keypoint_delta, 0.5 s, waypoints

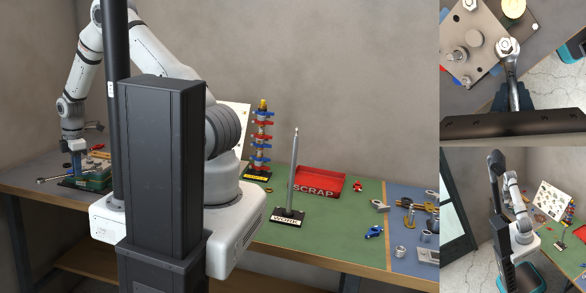R -462 561 1222, -1 100 0, 57 0 -82, 18. Base. Camera 1459, 1 35 94, 100 -3 0

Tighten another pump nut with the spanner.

R480473490511500484491500514 B500500500
